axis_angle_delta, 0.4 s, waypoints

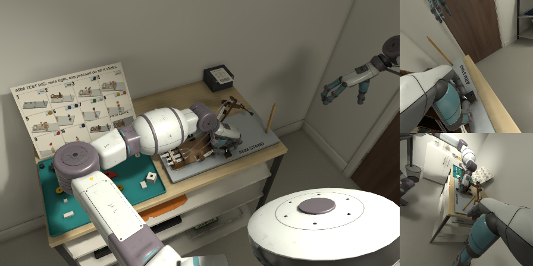R 804 -449 222, 0 1 -100, 9 100 1, 119, tips 21 -14 152, 30 130 154, 6 130 155. L 725 21 33, -4 1 -100, -37 93 3, 8, tips 24 -38 133, 26 -76 135, 9 -56 78. Base. Camera -36 240 1015, 66 -9 -75, -10 -99 4

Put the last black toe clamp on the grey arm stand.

right position: 0.0 0.0 0.0; thumb: 0.0 0.0 0.0; index: 0.0 0.0 0.0; middle: 0.0 0.0 0.0
left position: 0.0 0.0 -0.4; rotation: 0.12 -0.76 0.64 0.8; gripper: 0.0; thumb: 0.1 -1.3 -0.6; index: 0.2 1.3 -0.6; middle: 0.0 0.0 0.0
base: 0.0 0.0 0.0
